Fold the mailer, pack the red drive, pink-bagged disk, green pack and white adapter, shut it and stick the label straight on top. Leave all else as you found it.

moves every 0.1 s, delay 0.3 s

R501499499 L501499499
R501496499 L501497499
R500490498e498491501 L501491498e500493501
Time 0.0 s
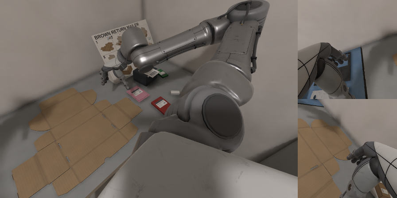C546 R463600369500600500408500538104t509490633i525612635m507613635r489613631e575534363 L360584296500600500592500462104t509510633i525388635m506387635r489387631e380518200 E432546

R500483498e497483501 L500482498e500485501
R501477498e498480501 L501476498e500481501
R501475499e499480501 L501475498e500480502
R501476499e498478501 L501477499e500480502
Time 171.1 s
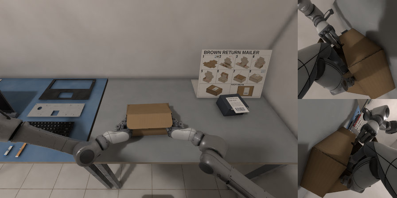C547 R527641347476513596403500475000t517541633i526556635m506556635r489547560e616631236 L475641345517514598402500517000t517461633i518446635m507452568r489454560e375579302 E500547

Rt500498500i500502500m500502500 Lt500502500i500499499
Rt499494500i501509500m500508499r500499502 Lt499507500i499493499m500500502r500501502
Rt498490501i501514501m500512500r500498506 Lt498508501i498486500m500501505r500501505
Rt498488501i501519500m501514501r500497507 Lt499506501m500503506r500501506
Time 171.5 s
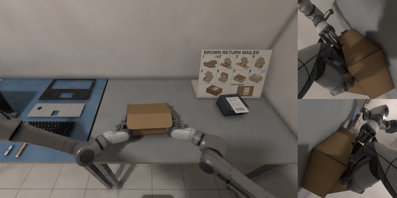C547 R527642347476514596403500475002t517539633i525557635m505558635r489547560e616631236 L475641345517514598402500517000t517462633i518444635m507452568r489454560e374579302 E500547

Rt498488501i501522499m501513501r500498507 Lt500502501i499493501m500501507r500501506
Rt498488500i499522497m501512500r500499505 Lt500499501r500501505
Rt498488500i499521497m501511499 Lt500498500m500499505r500502505
Rt498488500i499519498m501511500r500500502 Lm500500502r500501503
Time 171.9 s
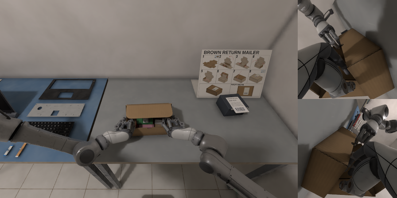C547 R527642347476514596403500475031t515526634i526575635m506573636r489544567e616630236 L475641345517514598402500517011t515470634i517431635m507454574r489455566e374579302 E500547

Rt498489500i499516499m501511500 Lm500500502
Rt498489500i500514499m500511500 Lm500500502
Rt498489500i500512500m500511500
Rt498489500i501511500m500511500
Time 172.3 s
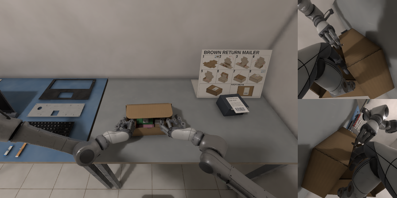C547 R527642347476514596403500475065t512512634i524600632m507587635r489544571e616631236 L475641345517514598402500517009t516468634i517431635m507453578r489457571e374579302 E500547

Rt498489499i500506500m500511500
Rt499492499i501505500m500509500
Rt499496500i501502501
Rt500499500i501500502
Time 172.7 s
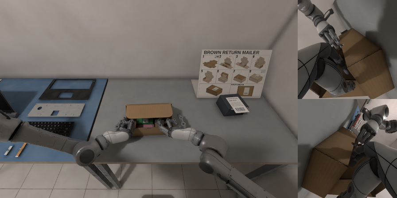C547 R527642347476514596403500475094t510498634i524614632m507601635r489544571e616631236 L475641345517514598402500517009t516468634i517431635m507453580r489457571e374579302 E500547

Rt500502500i501497502
Ri501494502
Ri501494502
R502498495i501494502 L499498495
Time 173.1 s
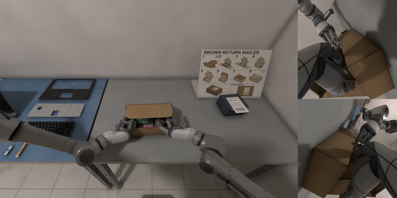C547 R527642347476514596403500475100t509495634i525616633m507606636r489544571e616631236 L475641345517514598402500517009t516468634i517431635m507453580r489457571e374579302 E500547

R503496490i501495501 L498497490
R505494483i501495501 L497494483499500500500
R508492478499500499500i500498500 L495491478498500501500
R513491486493500498500 L488491484493499501500
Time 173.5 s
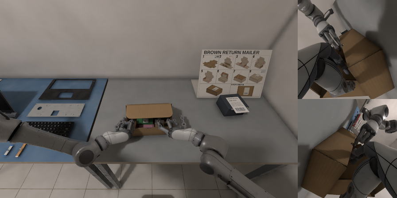C547 R528641345476514596403500475095t510496634i526608636m507606636r489544571e617630234 L474641343517514598402500517009t516468634i517431635m507453580r489457571e374579301 E500547

R519491497487501497500 L481491495487499502500
R522491505484502497500 L478492503484499503500e484461494
R523491506483501496500i500501500 L477492504483499502500e487459494
R523491505483501496500e520480522 L478491503482498502500e486461489
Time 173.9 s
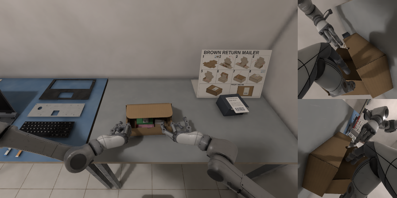C547 R534638340477525594403500476094t510496634i526606636m507606636r489544571e622626231 L469638338516525595401500516009t516468634i517431635m507453580r489457571e367572297 E500547

R522491504483502496500 L478490503482498503500
R518489504483504497500 L481488504483497502500
R513485507483505498500 L486485505484495500500
R510484509483506498500 L489484507484494500500
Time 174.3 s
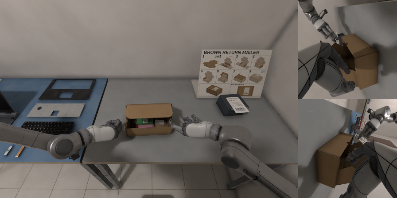C547 R544635342481549585402500478095t510496634i526607636m507606636r489544571e630618238 L459635339512550586401500514009t516468634i517431635m507453580r489457571e361555292 E500547

R510485508483506498500 L490485507483493500500
R510484508484507498500 L490485507483493500500
R510484507484507499500 L490484507484493500500
R510484507484506499500e504482530 L490484506484493500500
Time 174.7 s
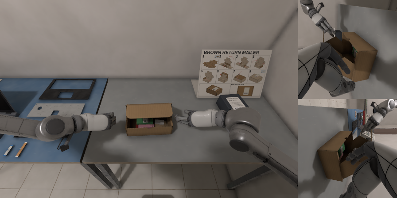C547 R549630345489570571401498487095t510496634i526607636m507606636r489544571e635611250 L453630341505570571400502505009t516468634i517431635m507453580r489457571e359543289 E500547

R510485508484506498500 L489485506484494501500
R510485509483507498500 L489485508484494501500
R510485508484507499500 L489486508484493500500
R501484506488510501500 L493492510484496502500
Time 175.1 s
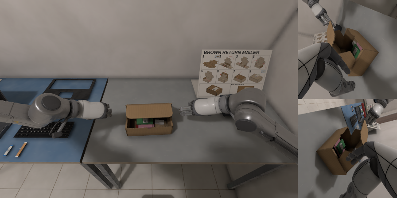C547 R554624348497585552400498498095t510496634i526607636m507606636r489544571e637603263 L448624344499586551400502495009t516468634i517431635m507453580r489457571e361529289 E500547

R490484503492514502500 L497500513483500504500
R485485502495516503500 L499504515483502505500
R484485503496516503500 L499506516483502505500e532489532
R484484502496516503500 L499506515483503505500e530497531
